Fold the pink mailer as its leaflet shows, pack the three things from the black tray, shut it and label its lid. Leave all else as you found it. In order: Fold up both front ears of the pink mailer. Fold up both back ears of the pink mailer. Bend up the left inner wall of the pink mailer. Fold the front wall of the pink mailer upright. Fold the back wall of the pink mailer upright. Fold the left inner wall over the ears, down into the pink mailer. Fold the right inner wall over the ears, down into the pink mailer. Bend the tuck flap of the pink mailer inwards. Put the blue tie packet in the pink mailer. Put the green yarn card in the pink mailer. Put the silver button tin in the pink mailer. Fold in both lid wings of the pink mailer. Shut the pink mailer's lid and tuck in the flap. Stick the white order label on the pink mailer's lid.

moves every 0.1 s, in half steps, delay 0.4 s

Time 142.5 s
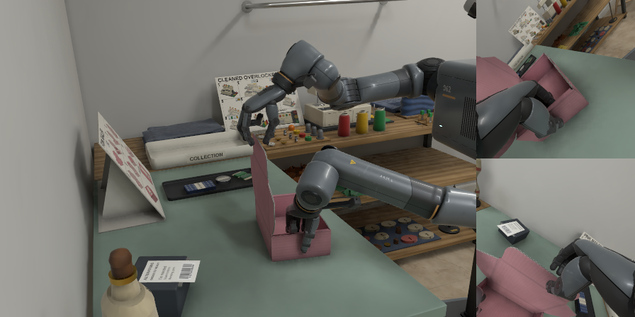C519 R508580500495600499401495488019t517528623i525565624m506564624r487540566e577568576 L531637474491600497510498401003t517464623i524444623m506444623r486457556e620601434

Rt500504500i500495500m500495500
R502504498499500504500t500504500i500495500m500495500
R516506500497500526500t500504500i500495500m500496500
R530510504494500548500t500504500i500495500m500499500
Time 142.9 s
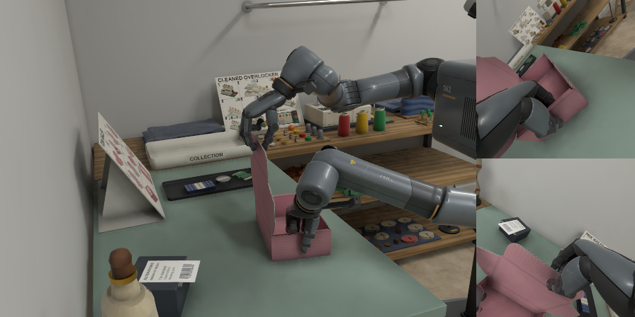C519 R508582500495600499401495488010t517532623i525560625m506557625r487540566e577570577 L531637474491600497510498401003t517464623i524444623m506444623r486457556e620601434

R532514504493498554500t501505498i500498499m500497498
R524518501495498552500t501512495i500495497m500493495r500500497
R516524500496500548500t502517493i499492496m500489494
R512530500494500546500r500500497e513534536
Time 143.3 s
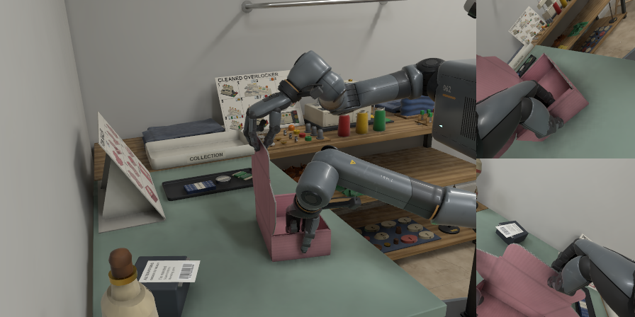C519 R510583500482598498402482489001t517536624i524554625m506553625r487540566e578573579 L531637474491600497510498401003t517464623i524444623m506444623r486457556e620601434

R506536499494498544500t502514495i499491496r500500497e514530532
R500544498496498544500r500500497e515532524
R497554496496500544500t502514495m500489495r500500497e514534514
R490560497494500542500e513532508 L498506500
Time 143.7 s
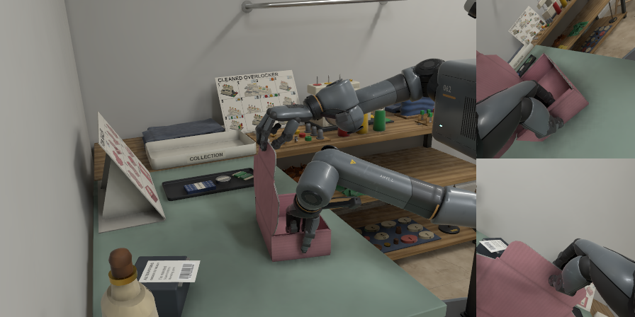C519 R513584501446584494417446490000t517539622i524554624m506554624r487540564e580583590 L531637474490599497510498401003t517464623i524444623m506444623r486457556e620601435

R482562496495498540500t503510496r500501497e512526502
R476560495497498538500e509522491
R476552495497500536500e506518483
R477546493496500532500t503513495i499490497m500487494r500501499e503514476
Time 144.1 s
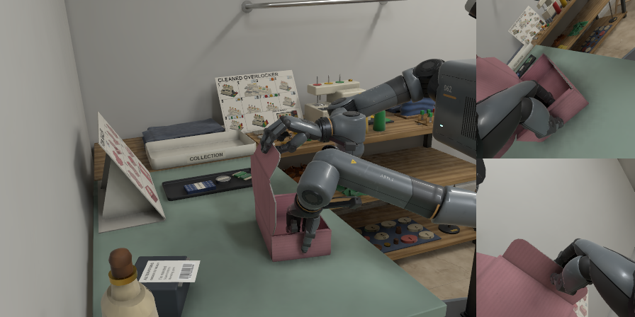C519 R514587501421560491440420494000t516544620i524557625m506557626r487540560e583588595 L531637474490599497510498401003t517464623i524444623m506444623r486457556e620601435

R485534494497498520500
hold
R497512496t503516493m500488494r500501499
hold
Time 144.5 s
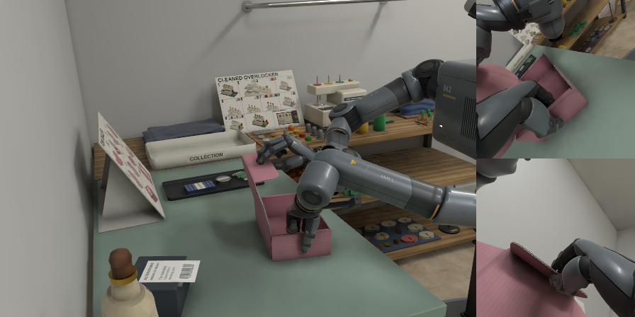C519 R510596501407534489466406496000t516540622i524556625m506556626r487541557e584593594 L531637474490599497510498401003t517464623i524444623m506444623r486457556e620601434

R497510496t502512495i499493497m500491495 Lt504479492i499510496m500510495
R504506497501500492500t501504499i500497499m500497499 L498504500t501493498i500504499m500503499
R514500498502500488500t500499500i500501500m500500501r500499501 L498502500502500500500t500501500i500499500m500499500
R520492501502500486500t500498500i500501500m500501500 L500498502504500501500t500501500i500499500m500499500
R528484504502500484500t500498500i500501500m500501500 L499492504506500503500t500501500i500498500m500498500
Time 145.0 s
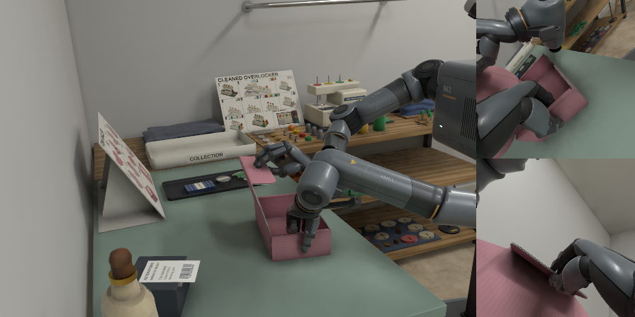C519 R509597501405527488473404497000t516540622i524556625m506557626r486543556e584593592 L531637474490599497510498401003t517464623i524444623m506444623r486457556e620602434

R545468508502500488500t500498500i500502500m500501499 L497486508t500501500i500498500m500498500
R562454516t500494501i501506500m500506499r500500501e502494529 L499478508504500501500t500506499i501494500m500494500r500501502
R560450552t500487501i501512499m500512498r500499505e508488558 L499464508508496501500t500511500i501489501m500490501r500501505
R547456589498504498500t501482501i501514499m500514498r500499505e519486585 L499452506510494501500i501491501m500491501r500501505
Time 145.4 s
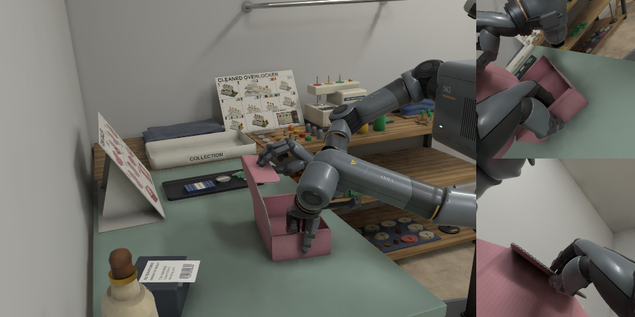C519 R512596500406533488467406496004t516538622i525559625m506559627r487542557e585594594 L531636474491600498510499401007t517466623i524442624m506443623r486457556e620602434

R522472604493512491500t501480501i501515500m500515499r500499506e524492578 L499438506506494501500t500505501m500494501r500501505
R500488603486522484500t500481500i501516500m500515500r500499505e525502558 L497432506504490499500t500501500i500498500r500501505
R489496612481530477500t500483500i501515500m500515500r500500504e528508550 L495444491511478493500t500499500r500501504
R483498623477536473500t500490500r500500502e530508548 L493464475520466485500m500499500r500501503
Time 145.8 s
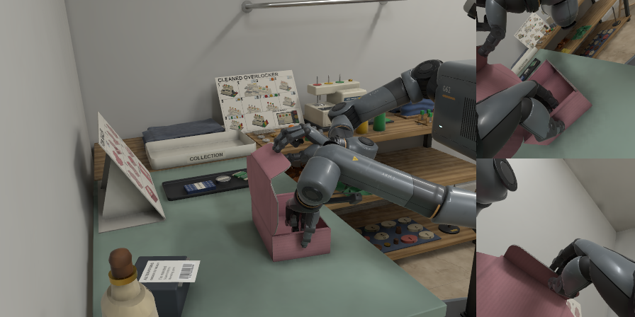C519 R523588505408538488462408495017t516532623i525565625m506565626r487541559e586593602 L531632475489599502512504401019t517472623i525436624m506436624r487458558e620601434

R478502630476540469500e530508544 L493470465529454480500
R470510631474542466500e527506536 L493466461533446478500
R455522623474544466500e519508521 L493464461533444478500
R442534617473546464500e510512503 L493466459533444478500
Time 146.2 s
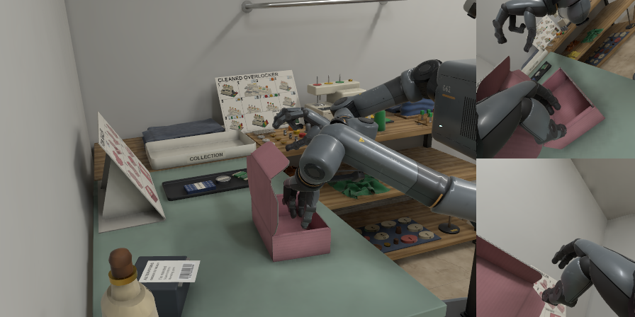C519 R525584529412548496452413509060t517508624i527585625m506585625r487540566e592592617 L530618476491599507521509403030t517477624i526430625m506431625r487459565e620599432

R431544612471548462500e499512490 L493468459535446477500
R427548607471548462500e491508481 L493468461535446477500
R425550607471548464500e483502474 L493466461535444477500
R423550609471548464500e476494469 L495466461533444476500
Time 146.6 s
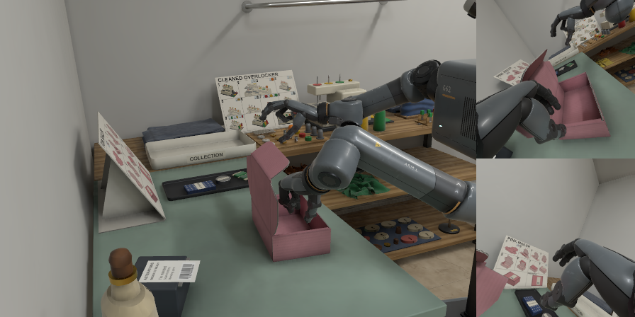C519 R520587556427568509440431540070t517504624i527589625m506590625r487540566e597594625 L529611468500596528558523422030t517476624i526430625m506430625r487460566e624600430

R423552609471548462500e467484461 L497466461533444476500
R425550607473546464500e460472454 L497468463533446478500
R432546598474542468500 L497470465531450480500
R444542583477536473500 L498472471527456481500
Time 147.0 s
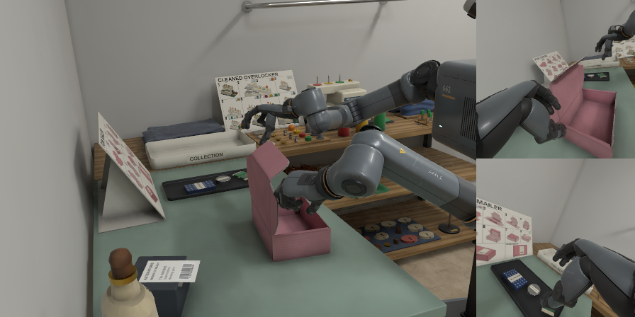C519 R508597577450586513442456569070t517504624i527589625m506590625r487540566e596595622 L527604461500587550585527454030t517476624i526430625m506430625r487460566e631603427

R464542558484524482500 L499480480522466487500
R482538532493512491500 L498486484515476490500
R492524513498506498500 L499492492509488495500
hold
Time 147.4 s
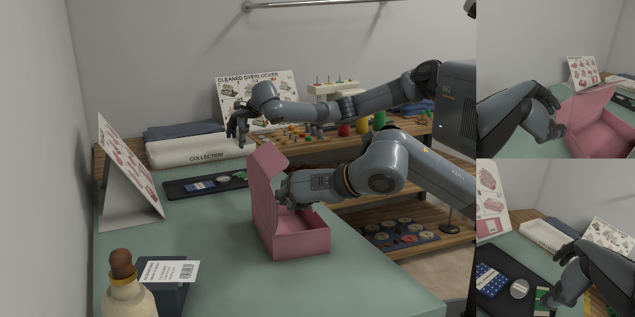C519 R493608599479598505462487591070t517504624i527589625m506590625r487540566e588590613 L526596453489573568599517498030t517476624i526430625m506430625r487460566e637606425

R500502502
R500500502500500500500
hold
R500500500
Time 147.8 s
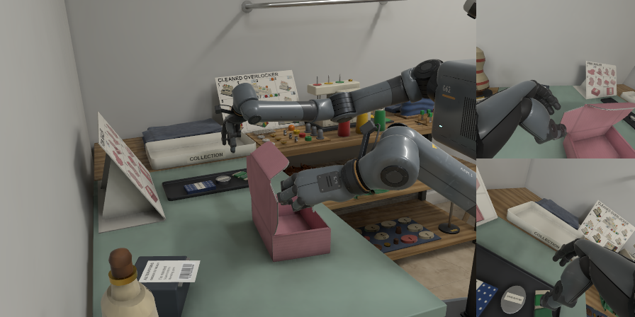C519 R487617609492600498475500597070t517504624i527589625m506590625r487540566e584586606 L525592449479564574597505523030t517476624i526430625m506430625r487460566e639607425

hold
L504498501
hold
hold
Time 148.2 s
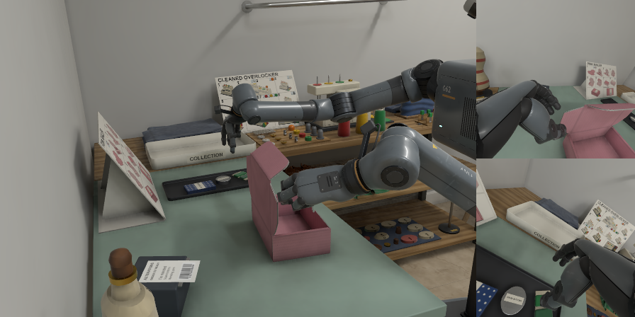C519 R487617609492600498475500597070t517504624i527589625m506590625r487540566e584586606 L525592449479563574597505523030t517476624i526430625m506430625r487460566e639607425

hold
B501500501
B510500508
B524500519
B537501530
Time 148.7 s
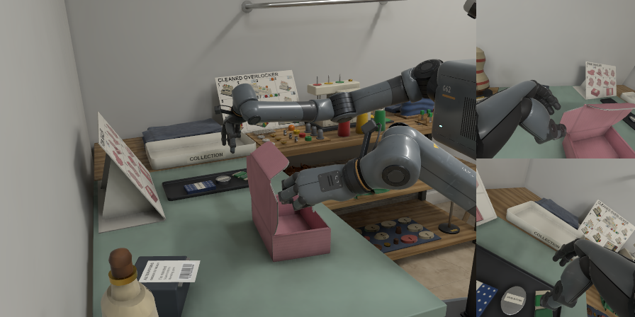C519 R487617609492600498475500597070t517504624i527589625m506590625r487540566e584586606 L526592449479563574597505523030t517476624i526430625m506430625r487460566e640607425

R491508495 L491510495500500498500 B542501535
R495504493 L497506496 B538501530
B524501518
R509492507 L509490505
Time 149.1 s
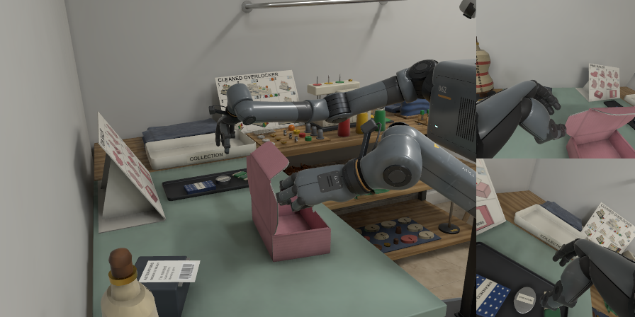C519 R479616602491600497472500596070t517504624i527589625m506590625r487540566e578586604 L523591444476564573596506526030t517476624i526430625m506430625r487460566e637607423

L511490508
hold
hold
hold
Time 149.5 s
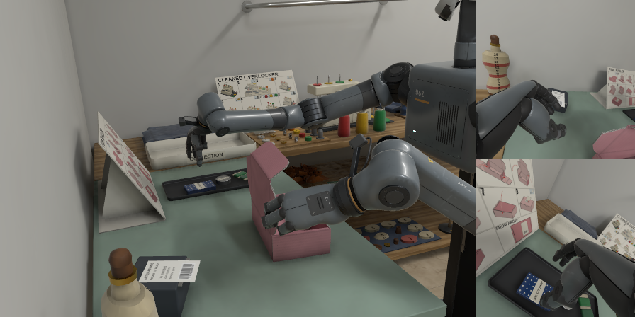C519 R458618582493600497465500594070t517504624i527589625m506590625r487540566e557586591 L515593428471564572594504534030t517476624i526430625m506430625r487460566e632607417

hold
hold
hold
hold
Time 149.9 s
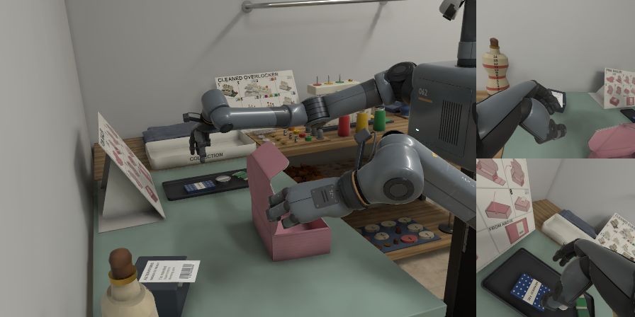C519 R461617585492600497465500594070t517504624i527589625m506590625r487540566e558586592 L517591430471564572594505533030t517476624i526430625m506430625r487460566e632607418

hold
R498528498
R501552496
R503572496500498500500
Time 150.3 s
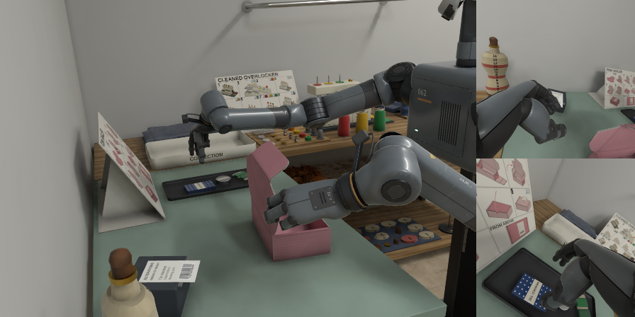C519 R461617585492600497465500594070t517504624i527589625m506590625r487540566e557586592 L516591430471564572594505533030t517476624i526430625m506430625r487460566e632607418

R501580494
R501576496
R501562496500498502500
R500546498
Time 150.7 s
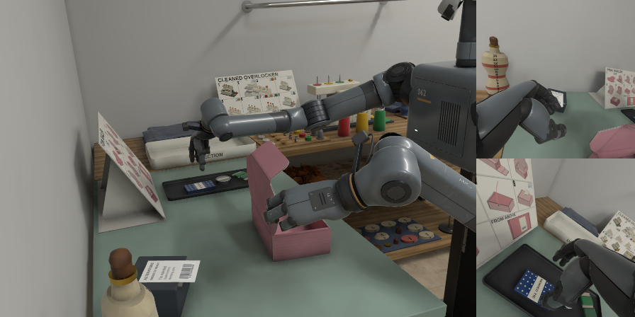C519 R460624584492600497465500594070t517504624i527589625m506590625r487540566e558588592 L516592430471564572594505533030t517476624i526430625m506430625r487460566e632607418

R500530498
R500516498
hold
Rt501500500
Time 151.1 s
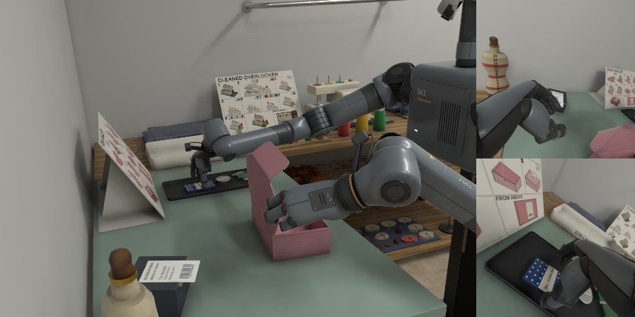C519 R461640583492600497464500593070t517504624i527589625m506590625r487540566e560593590 L516592430471564572594505533030t517476624i526430625m506430625r487460566e632607418

hold
Rt501502500i500497500m500497500
R500508500t501505500i500495500m500495500
R500502500m500495500
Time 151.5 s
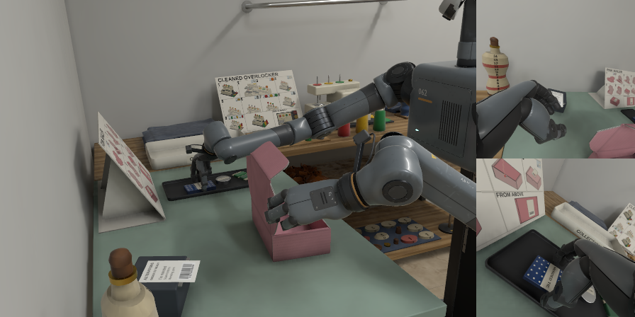C519 R461641583491600496464501593069t516504624i527589625m506590625r487540566e560594589 L517592430471564572594505533030t517476624i526430625m506430625r487460566e632607418

R500500500t500505500i500495500m500495500
Rt500506500i500495500m500495500
Ri500495500m500495500
R500500500502500500500t500505500i500495500m500495500
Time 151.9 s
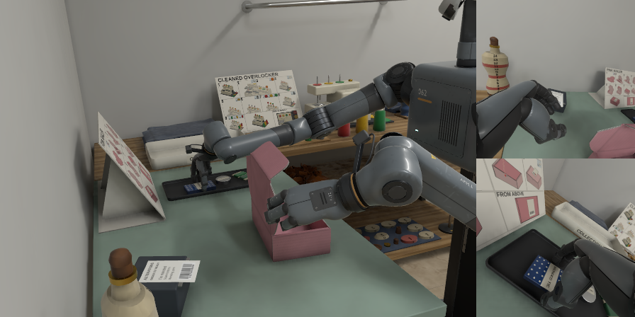C519 R461641583492600495464501593065t516505623i527586625m506586625r487540566e560594589 L517592430471564572594505533030t517476624i526430625m506430625r487460566e632607418

Rt500505500i500495500m500495500
Rt501500500i500495500m500500499
Rt501504500i500499500m500498500
Rt501507500i500499500m500497500r500500498
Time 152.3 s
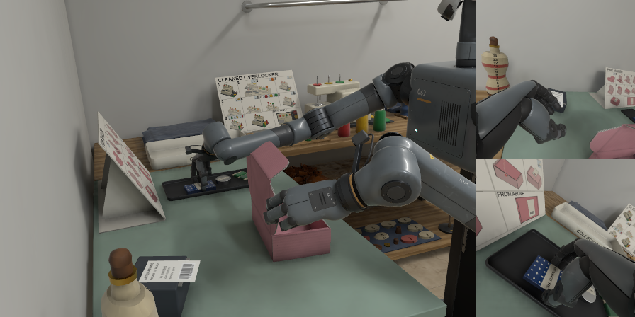C519 R461641583492600497464500593053t516511623i527580625m506581625r487540566e561594589 L516592430471564572594505533030t517476624i526430625m506430625r487460566e632607418

Rm500497500r500500497
Rt500508499i500497499m500496499
R502500502i500496499r500500497
R501500504m500495499r500501498
Rt500506500i500497500
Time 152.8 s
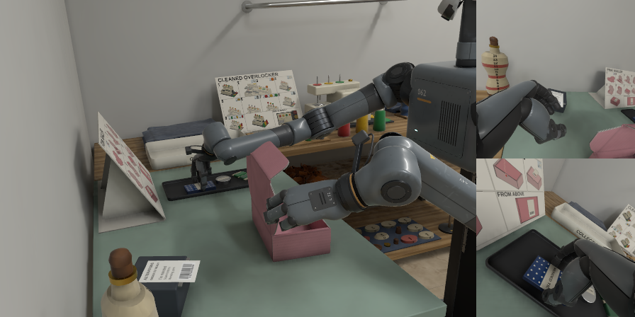C519 R461641583492600497464500593050t517512624i526578625m506579625r487540565e560594589 L516592430471564572594505533030t517476624i526430625m506430625r487460566e632607418

Rt500505500m500496500
Rt500506500i500497500m500496500r500500499
Rt500507500i500497500m500495500
R498504500t500505500i500499501m500497500
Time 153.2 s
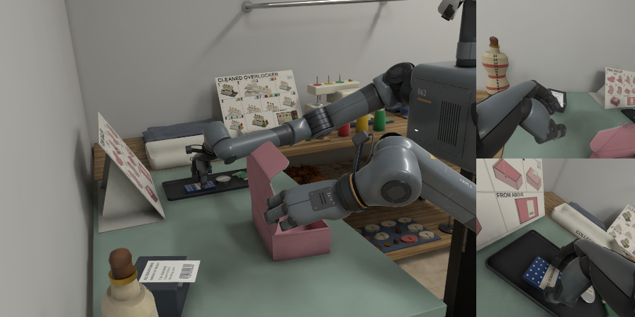C519 R461640583492600497464500593042t517516623i526574624m506576624r487541562e561594589 L516592430471564572594505533030t517476624i526430625m506430625r487460566e632607418

R496498501500502500500t500497500i501507501m500504500r500500502
R494496501t500488500i501516500m500513500r500499505
R496496501t500485500i502517500m500515500r500499505
R497498504t500488500
hold
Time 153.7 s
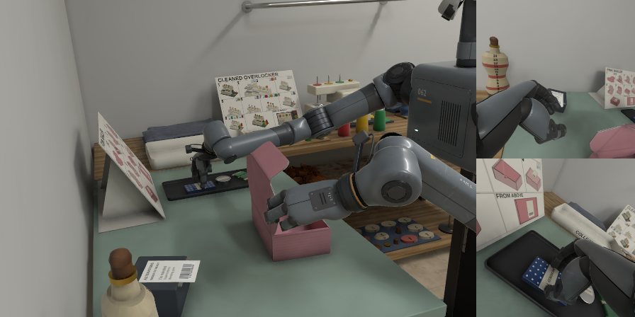C519 R461640583492600497464500593038t517519624i526572625m506575625r487541561e560594589 L516592430471564572594505533030t517476624i526430625m506430625r487460566e632607418

R499500504
R500502502
R500504500
R500506500
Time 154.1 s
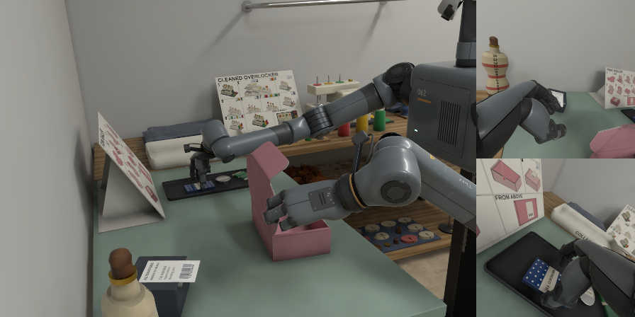C519 R460640584492600497465500594068t517505624i527589625m506589625r487540566e560593589 L516592430471564572594505533030t517476624i526430625m506430625r487460566e632607418

R500508500
R500508500
R500508502
R499508506
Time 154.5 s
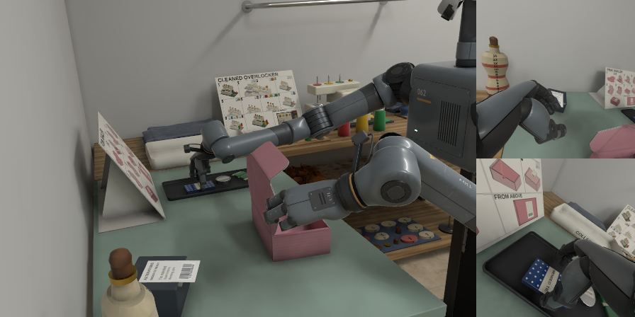C519 R460640584492600497465500594070t517503624i527590625m506590625r487540566e560593589 L516592430471564572594505533030t517476624i526430625m506430625r487460566e632607418

R499508506
R497508506
R497508506
hold
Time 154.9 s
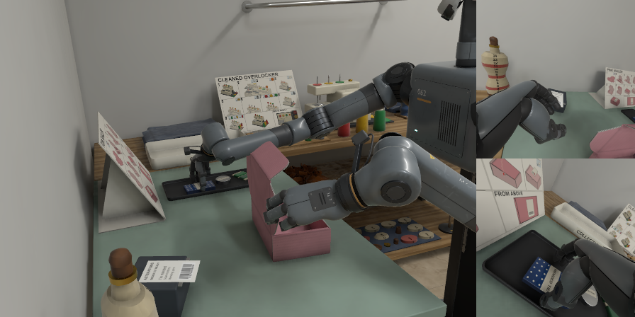C519 R460642584492600497465500594070t517503624i527590625m506590625r487540566e560593588 L516592430471564572594505533030t517476624i526430625m506430625r487460566e632607418

R500506502
hold
hold
R500502500t500506500i500496500m500495500
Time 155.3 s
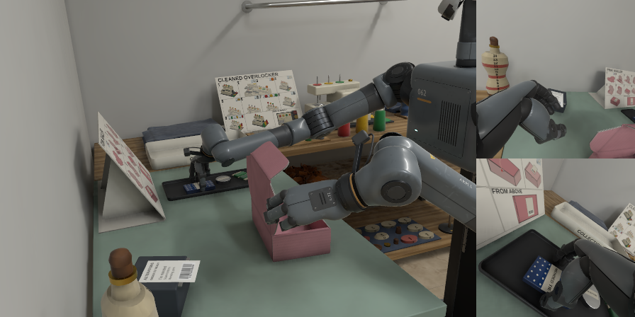C519 R459643585491600497465500594070t517503624i527590625m506589624r487540566e560593588 L516592430471564572594505533030t517476624i526430625m506430625r487460566e632607418

R500500500
R500500502i500496500
Rt500505500i500496500m500495500
Rt500505500i500496500m500495500
Rt500505500i500496500m500495500
Rt500504500i500495500m500495500
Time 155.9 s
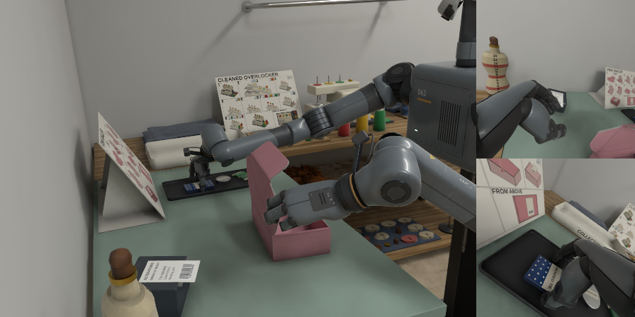C519 R459643585492600497465500594063t517507624i527587625m506585624r487540566e560593588 L516592430471564572594505533030t517476624i526430625m506430625r487460566e632607418

Rt500499500i500495500m500501500
Ri500499500m500501500
Rt500506500i500499500m500498500
Rt501512499i500497499m500495499r500500498
